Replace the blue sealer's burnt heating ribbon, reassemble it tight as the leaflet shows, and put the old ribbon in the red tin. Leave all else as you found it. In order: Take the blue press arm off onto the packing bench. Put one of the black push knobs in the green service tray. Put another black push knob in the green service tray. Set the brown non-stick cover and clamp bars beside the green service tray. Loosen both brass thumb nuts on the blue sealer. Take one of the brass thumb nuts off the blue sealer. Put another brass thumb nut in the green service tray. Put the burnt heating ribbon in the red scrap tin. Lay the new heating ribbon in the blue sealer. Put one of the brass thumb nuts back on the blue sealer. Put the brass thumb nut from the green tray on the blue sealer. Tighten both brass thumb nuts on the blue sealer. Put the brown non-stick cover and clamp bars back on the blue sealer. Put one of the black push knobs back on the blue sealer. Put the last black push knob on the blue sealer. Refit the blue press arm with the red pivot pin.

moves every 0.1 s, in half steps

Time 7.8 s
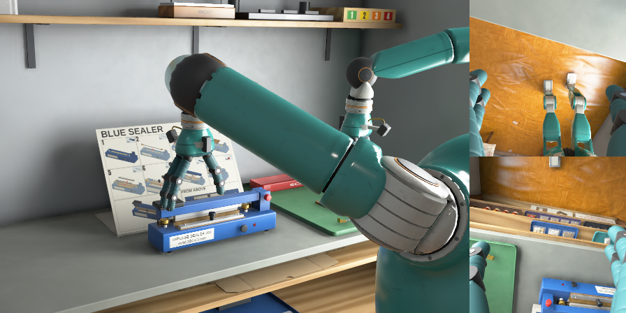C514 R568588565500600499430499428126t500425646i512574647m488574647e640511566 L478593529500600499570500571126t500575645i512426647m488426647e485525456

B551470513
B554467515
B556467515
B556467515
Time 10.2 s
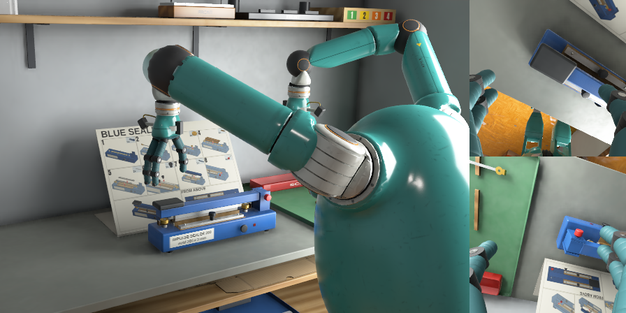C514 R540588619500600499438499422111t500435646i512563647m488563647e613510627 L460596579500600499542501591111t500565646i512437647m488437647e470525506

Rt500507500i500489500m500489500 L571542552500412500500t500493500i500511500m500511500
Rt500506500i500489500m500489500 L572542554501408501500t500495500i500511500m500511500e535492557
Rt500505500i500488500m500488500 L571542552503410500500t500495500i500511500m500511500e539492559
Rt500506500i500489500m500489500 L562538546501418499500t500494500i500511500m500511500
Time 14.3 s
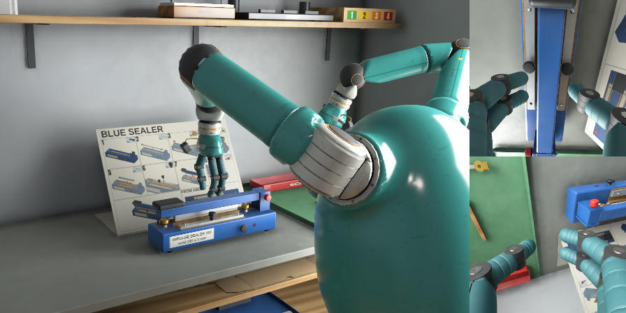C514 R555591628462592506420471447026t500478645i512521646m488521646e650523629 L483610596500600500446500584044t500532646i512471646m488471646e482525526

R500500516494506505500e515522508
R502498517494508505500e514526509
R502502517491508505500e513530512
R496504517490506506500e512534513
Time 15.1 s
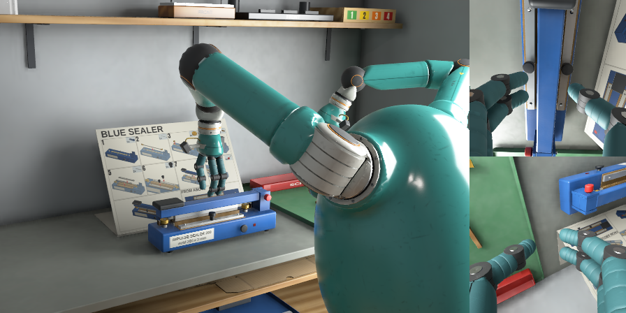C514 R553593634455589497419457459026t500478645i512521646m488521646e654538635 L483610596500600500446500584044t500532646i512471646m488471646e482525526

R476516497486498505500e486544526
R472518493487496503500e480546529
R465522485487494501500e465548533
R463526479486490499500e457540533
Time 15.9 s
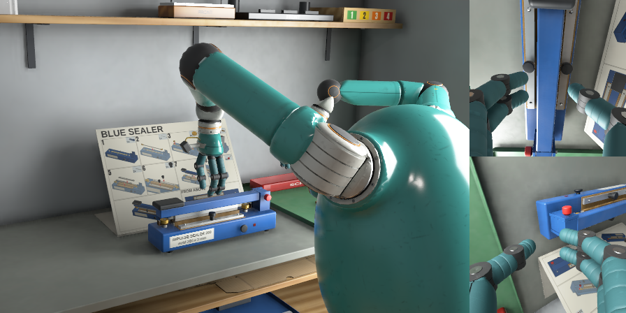C514 R538602625458587475424451457026t500478645i512521646m488521646e637554647 L483610596500600500446500584044t500532646i512471646m488471646e482525526

R457518458499480490500e427502520
R463516458503480489500e424492514
R466520458505480488500e424490511
R470514463506480486500e425478505
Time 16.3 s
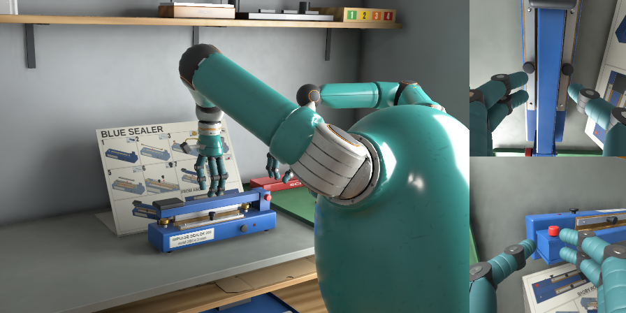C514 R530606616469590470428457446026t500478645i512521646m488521646e620553651 L483610596500600500446500584044t500532646i512471646m488471646e482525526

R475514466509480486500e428472500
R479512470514482485500e432468496
R483510478516484485500e437464492
R487508485518486487500e440462486
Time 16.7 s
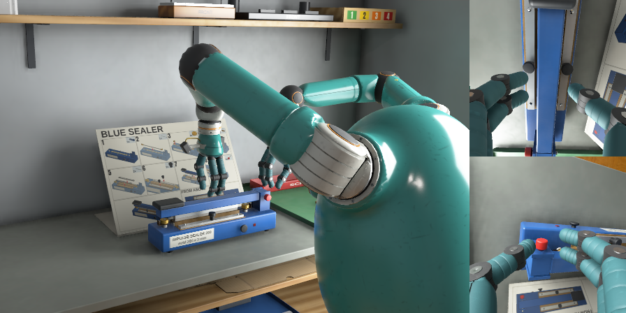C514 R526609610483595475432471433026t500478645i512521646m488521646e605546650 L483610596500600500446500584044t500532646i512471646m488471646e482525526

R489506491516488488500e449458484
R490504495516488488500e453460483
R493504498518490490500e458466483
R494498502517492493500e464466481
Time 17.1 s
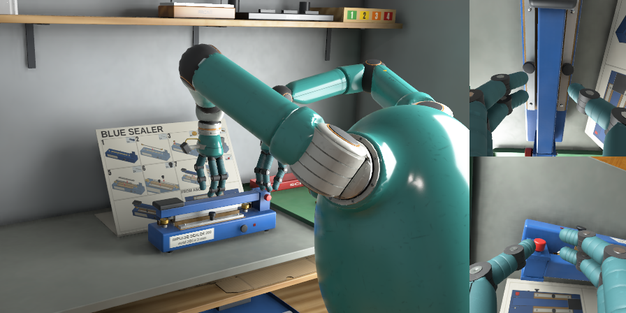C514 R524611609494599487437486424026t500478645i512521646m488521646e594538646 L483610596500600500446500584044t500532646i512471646m488471646e482525526

R497498505515494492500e470468481
R498498507513494494500
R498498507512496495500e480478486
R498498504509498495500
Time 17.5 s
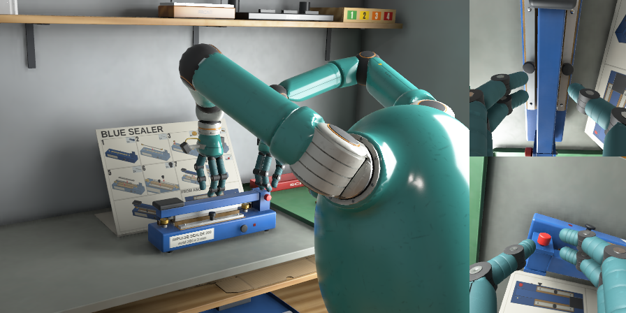C514 R523610611499600497440496420026t500478645i512521646m488521646e589532643 L483610596500600500446500584044t500532646i512471646m488471646e482525526

R499498501506498498500
hold
hold
hold
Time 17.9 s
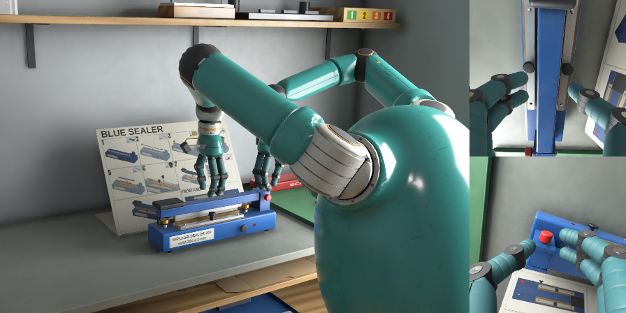C514 R523610611500600499440499420026t500478645i512521646m488521646e588531642 L483610596500600500446500584044t500532646i512471646m488471646e482525526

R501518501t500501500i500499500m500499500 L500520500t500498499i500501500m500501500
R504534504t500506498i500496499m500496499e497510503 L497538500499498499500t500493498i500504499m500504499
R505542503t500502500i500499500m500499500 L497546500t500497499i500501500m500501500
R503536503t500507498i500495499m500495499 L499538501t500493499i500505499m500505499
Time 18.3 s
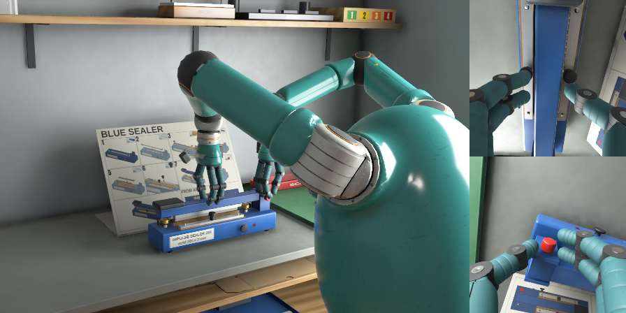C514 R524617611500600499440499420020t500481645i512519646m488519646e587533643 L482617596501600499445501584037t500527644i512473646m488473646e481528527

R504522502500502500500t500501500i500499500m500499500 L503524500t500502501i500499501m500499501
Rt500506498i500495499m500495499
R500500500t500500501i500499500m500499500
Rt500497502i500501501m500501501
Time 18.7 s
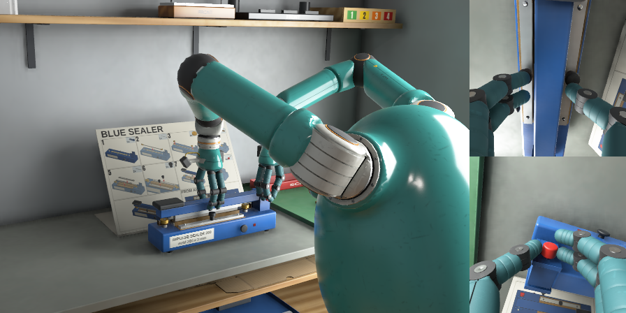C514 R524619612500600499439499420014t500485644i512516646m488517646e587534643 L483619596501600499446501584039t500529645i512472647m488472647e481530528

hold
Rt500497501
hold
Rt500505500i500495500m500495500 Lt500495500i500505500m500505500
hold
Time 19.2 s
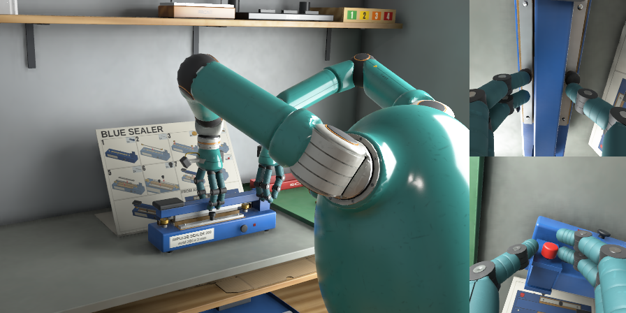C514 R524619612500600499439499420019t500482646i512517647m488518647e587534643 L483619596501600499446501584038t500528645i512473647m488473647e481530528

Rt500505500i500495500m500494500 Li500505500m500505500
Rt500505500i500495500m500500499 Lt500495500i500505500m500505500
Rt500503500i500495500 Lt500495500i500505500m500505500
Rt500500499i500495500 Lt500501500i500505500m500505500
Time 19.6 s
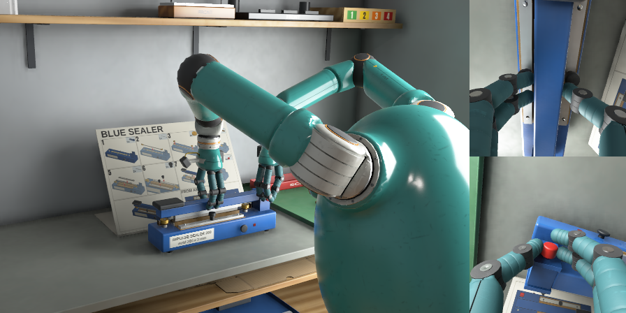C514 R524619612500600499439499420010t500487646i512511647m488517647e587534643 L482619596501600499446501584028t500523646i512478647m488478647e481530528

Ri500495500 Lt500498499i500502499m500502499
Ri500495500 Lt500491497i500506498m500506498
Rt500507498i500497498m500496499 Lt500484495i500509497m500509497
Rt500513495i500494496m500491497 L499500501t500483494i500511496m500511496
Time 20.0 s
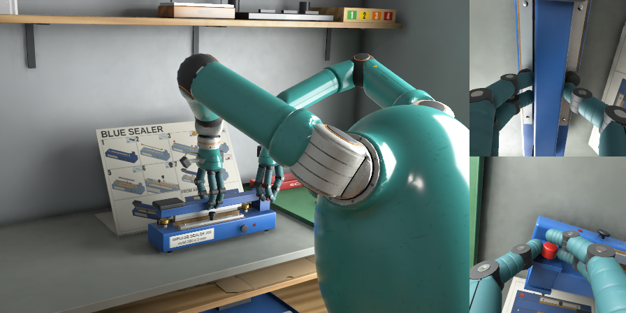C514 R524619612500600499439499420008t500487645i512506647m488517647e587535643 L482619596501600499446501584025t500522645i512480647m488480647e481530528

Rt500517494i500492495m500488496 Li500512496m500512496
Rt500513494m500487495
Rt500511495m500486495
Rm500485494
hold
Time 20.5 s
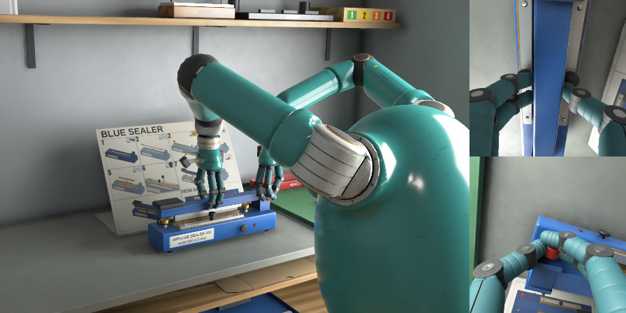C514 R524619612500600499439499420001t500491644i512500643m488518647e587534643 L482619596501600499446501584025t500521645i512480647m488480647e481530528

hold
R506500486
R514500474
R519498470
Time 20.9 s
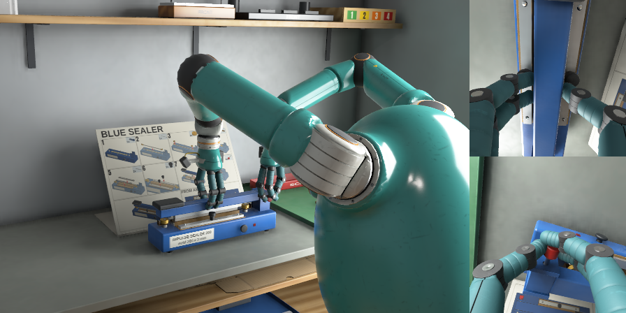C514 R526619609500600499439499420001t500491644i512500643m488518647e587534643 L482619596501600499446501584025t500521645i512480647m488480647e481530528

R519498470
R519500470
R517502474
R511500485
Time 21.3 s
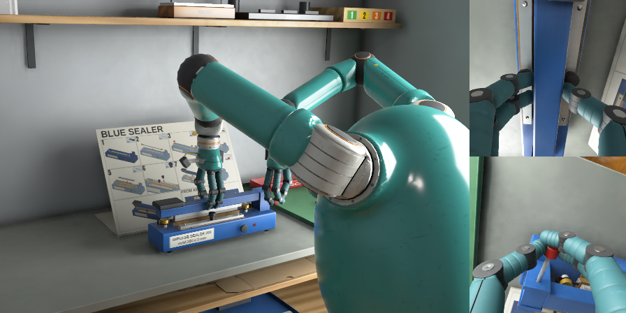C514 R530619603500600499439499420001t500491644i512500643m488518647e587533643 L482619596501600499446501584025t500521645i512480647m488480647e481530528

R503500495
hold
R500500500
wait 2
L500482500
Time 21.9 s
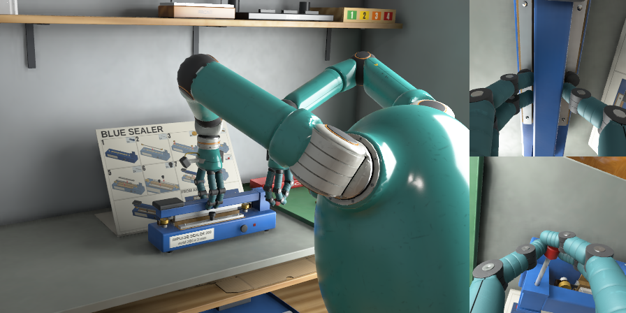C514 R530619602500600499439499420001t500491644i512500643m488518647e587533643 L482619596501600499446501584025t500521645i512480647m488480647e481530528

L500464500
L500448500
R500500500500498500500e501494499 L495444494
R500500506500494500500e506492500 L472452477
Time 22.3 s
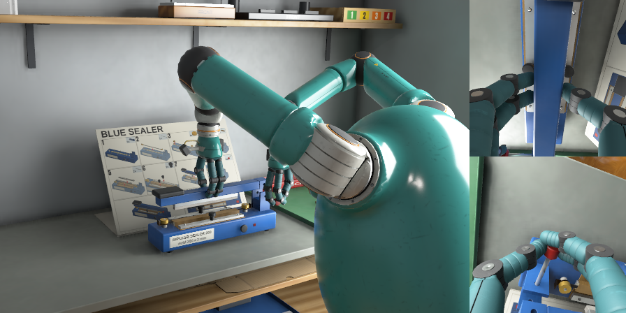C514 R530619602500600499440499420001t500491644i512500643m488518647e587533642 L482610595501600499446501584025t500521645i512480647m488480647e481525525

R498500513500492500500 L445468456
R492502518 L427490442
R486500523500498500500 L419502438e467498444
R484500525 L417510437e470502449
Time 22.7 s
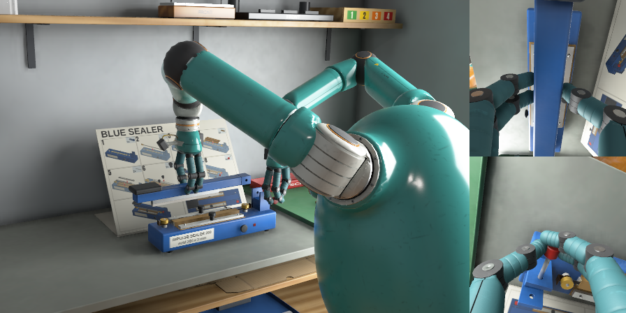C514 R529619606500600499443499418001t500491644i512500643m488518647e588533643 L467606584501600499445501584025t500521645i512480647m488480647e475523514

R486500523 L419510438
R489498518 L419508438
R492502512 L420510437
R492500512 L419510436500500503500
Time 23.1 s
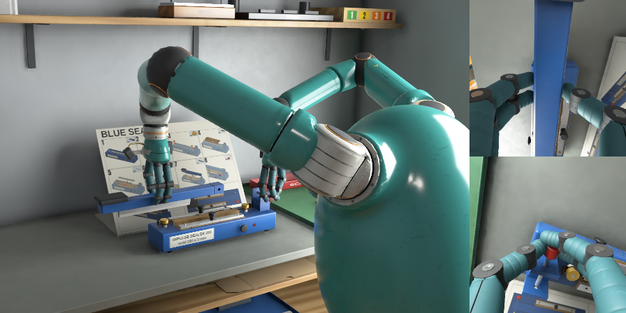C514 R526619610500600499443499418001t500491644i512500643m488518647e588534643 L450609571501600499445501584025t500521645i512480647m488480647e468526503

R492500512 L419508438
R494500508 L419510438
L419510438
R500500500 L417510437
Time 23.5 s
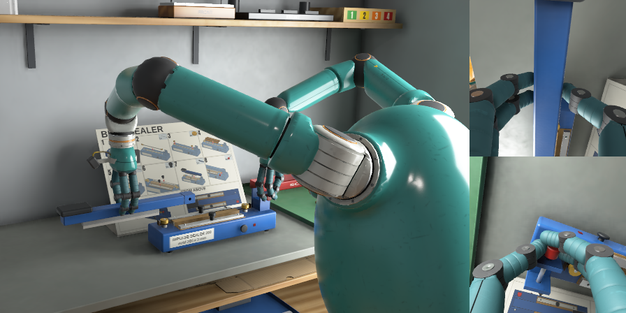C514 R525619612500600499443499418001t500491644i512500643m488518647e588534643 L432611557500600499446501584025t500521645i512480647m488480647e464530493

L422510439e489520475
L428524443e488526484
Rt500510496m500484494 L435542451e488536489
L447568459e485548498
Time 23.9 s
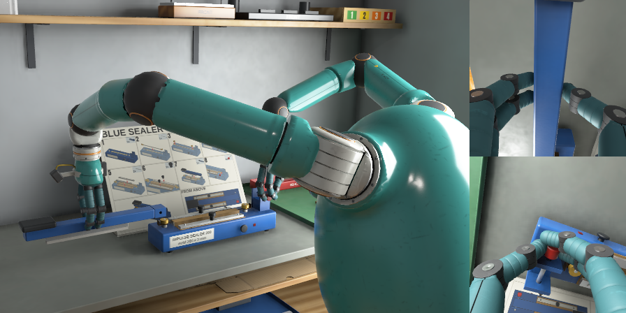C514 R525619612500600499443499418001t500491644i512500643m488518647e588535643 L416617544501600499446501584025t500521645i512480647m488480647e461537489

L462576472e487548503
L478570485e493542507
L492548494
L500522500
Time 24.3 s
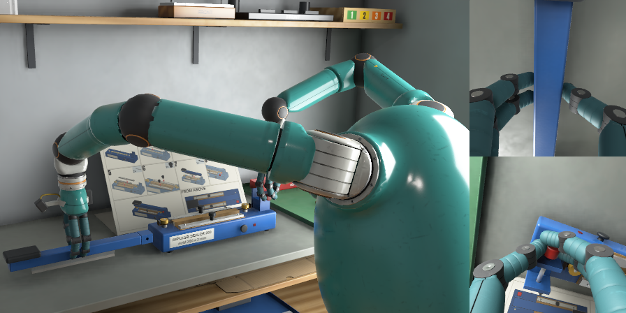C514 R525618612500600499443499418001t500491645i512500643m488518647e588534643 L410632540500600500446501584025t500521645i512480647m488480647e459546490

hold
L500500500
hold
hold
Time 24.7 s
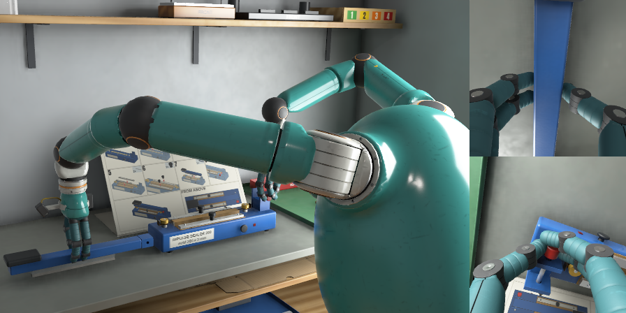C514 R525619612500600499443499418001t500491645i512500643m488518647e588534643 L410633540500600499446501584025t500521645i512480647m488480647e459547490

hold
L500506500
L500514500
L500516500
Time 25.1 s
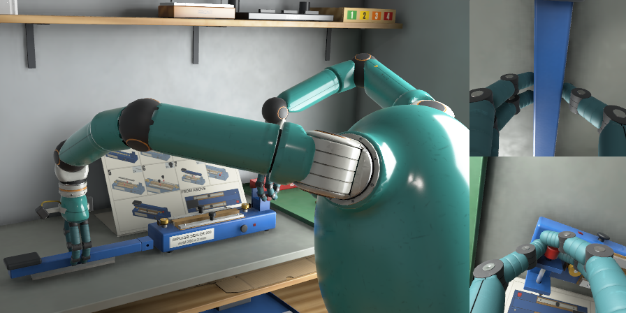C514 R525619612500600499443499418001t500491645i512500643m488518647e588534643 L410635540500600499446501584025t500521645i512480647m488480647e459548491

L500510500
hold
L501502501
hold
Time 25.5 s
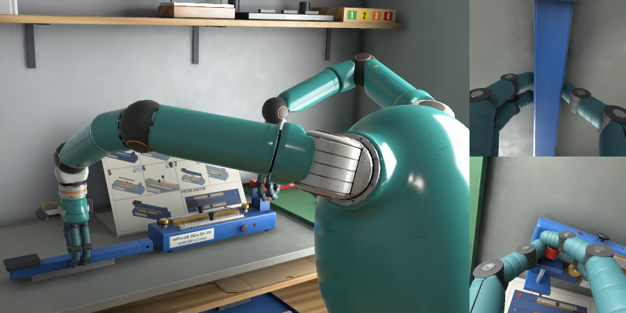C514 R525619612500600499443499418001t500491645i512500643m488518647e588534643 L410636540500600499446501584025t500521645i512480647m488480646e459549491

hold
Rt500505498i500499499m500491497 Lt500493498i500506498m500506498
Rt500501500i500499500m500499500 L500498500t500499500i500500501m500500501
Rt500498500i500502500m500502500 Lt500502500i500498500m500498500
R500496500t500497500i500503500m500503500 L500496500t500502500i500497500m500497500
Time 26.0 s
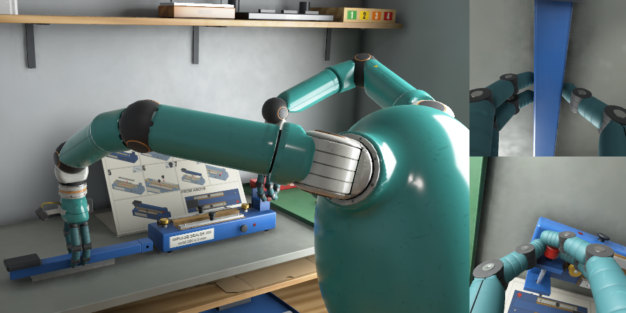C514 R525619612500600499443499418003t500490645i512501643m488519647e588535643 L410636540500600499446501584027t500523646i512478647m488478647e459548491

R500486500t500496499i500505500m500504499 L500486500t500503499i500496499m500496499
R500474500t500491500i500513502m500506500 L500474500t500505500i500494500m500494500
R499464499500504500500i500514503m500504500 L500468500
R495462497500512500500i500513503m500501500 L504468502500502500500i500497500m500497500
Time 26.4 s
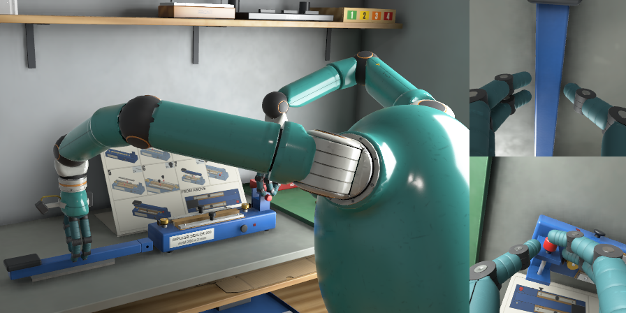C514 R525614612500600499442499418018t500482645i512511644m488524647e589532643 L410631540500600499446500584037t500527645i512473647m488473647e459546490

R477470486500534500500i500508502m500496500 L518458511500510500500
R458484476500558500500i500505501e456482478 L537448521500518500500
R443500465500580500500m500496500e437484468 L558450532500530500500
R436508461500596500500t500499500e429490462 L574458541501538499500
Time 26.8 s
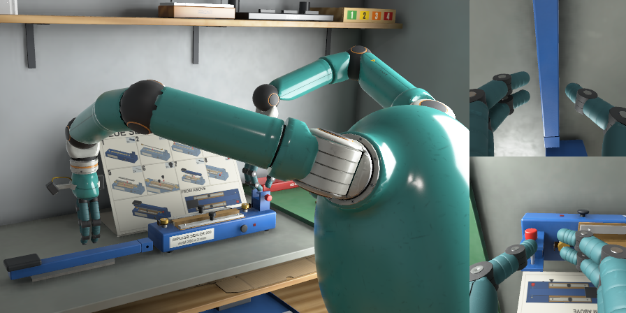C514 R517610607500600499415499448023t500480645i512519646m488521647e580529638 L418621545500600500458500591039t500529645i512472647m488472647e460538488

R430510458501602501500e426494456 L581458546501542499500
R430512458500604503500i500501500e428496452 L584462546499542499500
R430512458500604503500e431498449 L582464545499542499500
R429512459500604503500e432500445 L575464543500540500500
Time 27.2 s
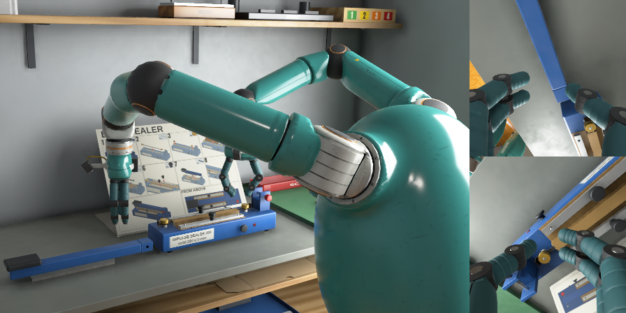C514 R501612598500600499403500522024t500479645i512520646m488520647e565528628 L436613555500600500488500599039t500529645i512472647m488472647e463530489

R432512459501602501500e435504442 L560472535500532500500
R437508462501592501500e444504443 L542480524500522497500
R452508470501572501500 L521490511500510497500
R467506481500548503500
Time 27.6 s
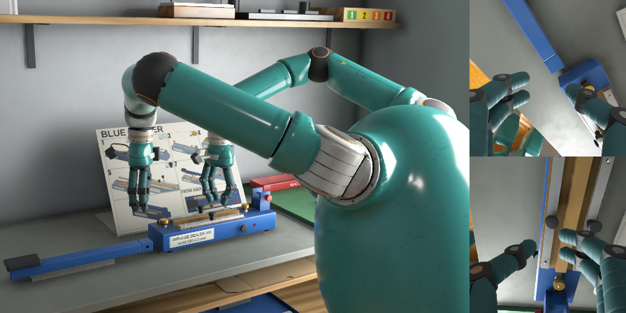C514 R488615590501600500438500578024t500479645i512520646m488520647e552529616 L445608560501600500506500600039t500529645i512472647m488472647e465527491

R484502491499524501500 L500500500500500500500
hold
hold
R500500500501500501500
